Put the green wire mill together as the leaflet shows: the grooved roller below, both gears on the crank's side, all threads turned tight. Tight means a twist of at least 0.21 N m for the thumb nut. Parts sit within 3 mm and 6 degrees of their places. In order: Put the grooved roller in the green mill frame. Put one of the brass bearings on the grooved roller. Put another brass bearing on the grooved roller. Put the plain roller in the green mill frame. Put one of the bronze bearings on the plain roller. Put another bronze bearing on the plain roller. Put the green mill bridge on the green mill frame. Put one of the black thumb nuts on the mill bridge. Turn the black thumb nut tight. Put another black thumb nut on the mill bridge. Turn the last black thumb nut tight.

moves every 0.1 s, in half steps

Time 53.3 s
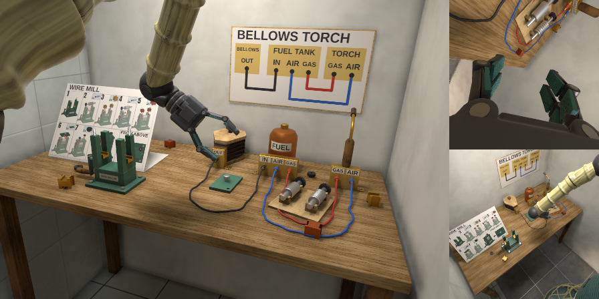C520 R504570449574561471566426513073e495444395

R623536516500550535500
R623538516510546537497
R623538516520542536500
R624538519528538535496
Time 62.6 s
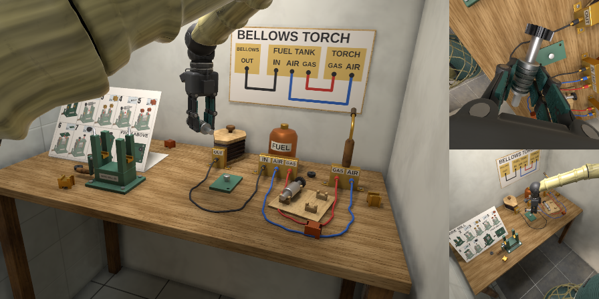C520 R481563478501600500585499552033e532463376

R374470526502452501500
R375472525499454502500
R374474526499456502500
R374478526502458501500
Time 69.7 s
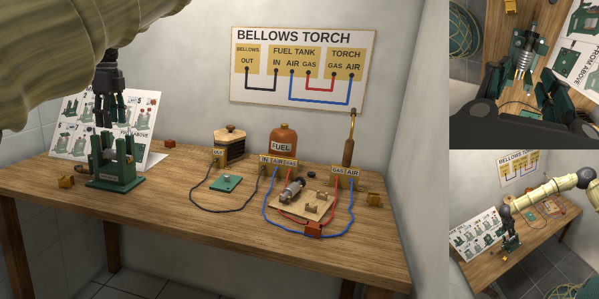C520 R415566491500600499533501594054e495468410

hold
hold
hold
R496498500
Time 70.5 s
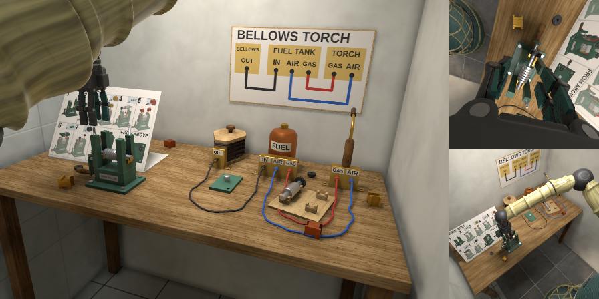C520 R400564489500600500519500598054e488467413

R375480471500464500500e437510530
R389482470500468500500e442510526
R418486476502476501500
R454492486502486501500
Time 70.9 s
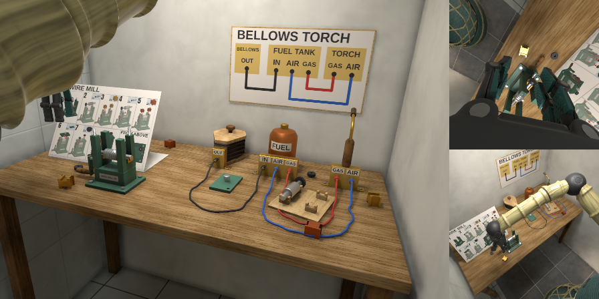C520 R379561483500600500498500600054e476469418

hold
R500500500499500502500
hold
hold
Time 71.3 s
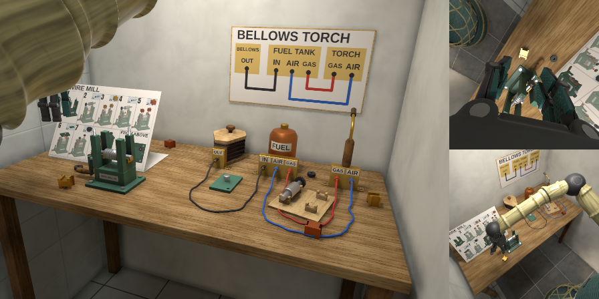C520 R378561483500600500497500600054e475469418

R498522499
R500548500
R500572500
R500584500
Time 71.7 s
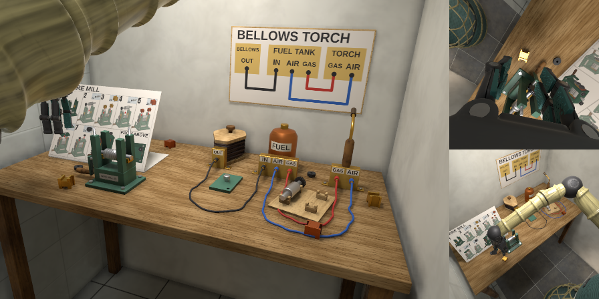C520 R378572483500600500497500600054e474474420

R499588497
R498586499
R500586500
R500584500
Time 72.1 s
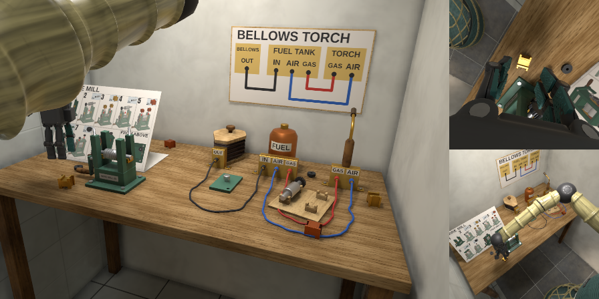C520 R378591483500600500498500600054e473484424

R501568498
R501548498
R498524499
hold
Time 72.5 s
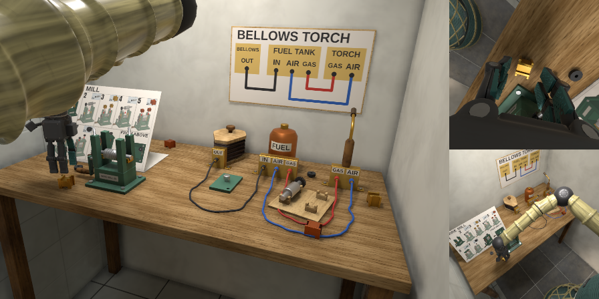C520 R378600483500600500498500600054e471491426

hold
hold
R501522498
R503542499
R502550501
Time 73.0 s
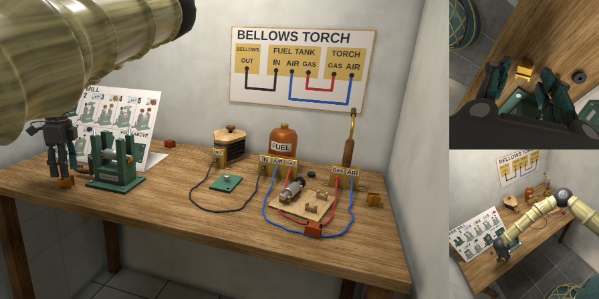C520 R379605482500600500497500600054e471493427

R502540501
R501522498
hold
R500500500
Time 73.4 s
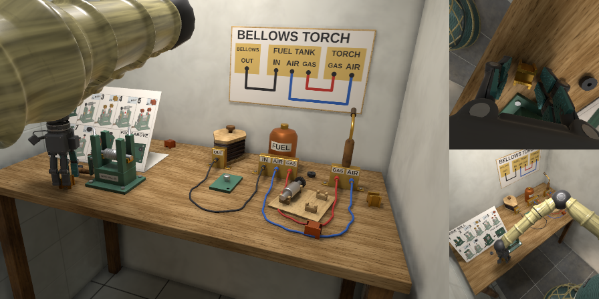C520 R379611482500600500497500600055e470497427

R500500500500498500467
hold
hold
hold
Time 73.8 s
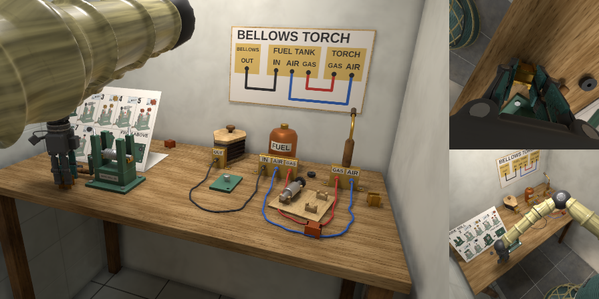C520 R379611483500600500497500600031e470497427

hold
hold
R500472500501510498500
R499442502501524498500
R503420502500540500500
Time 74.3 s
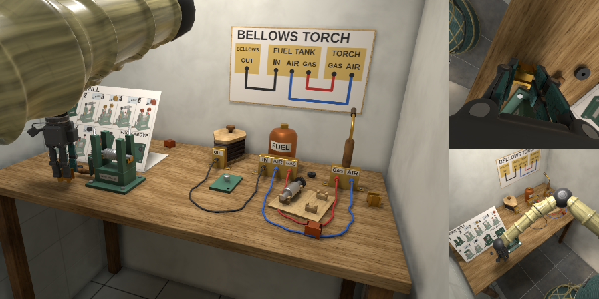C520 R379603483500600500509499600031e470492427

R508416502499556502500
R510420506499564502500
R512428507498566499500e499438483
R515434507498566499500
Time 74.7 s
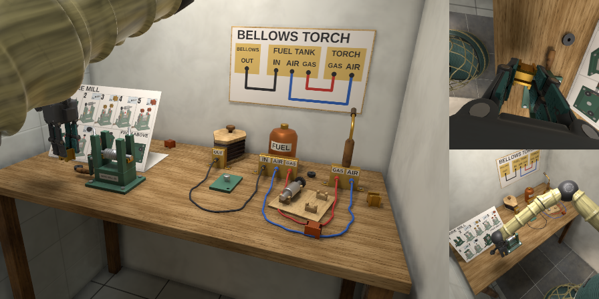C520 R382586484500600500554500584031e472480423

R516438508500564500500
R520442510500564500500
R523444512500566500500
R525444513500566500500
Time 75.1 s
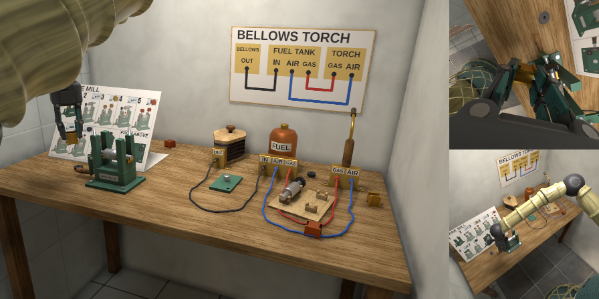C520 R386574486500600500588500547031e473469419

R528444512500564500500
R531444514500564500500
R536444517500566500500
R546448521500566500500
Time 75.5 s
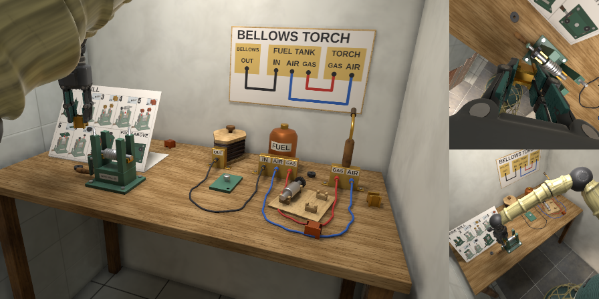C520 R394562490499600500600501499031e475459414

R554456523498562499500
R551490524498548499500e505482489
R541528520501534498500e502502501
R522548511501518498500e499516509
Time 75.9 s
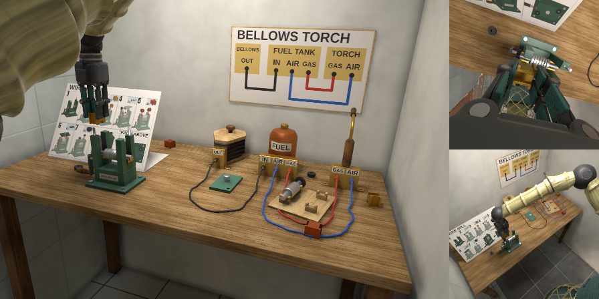C520 R404563494500600499594500467031e476456412

R505546503
R498526499
hold
hold
hold
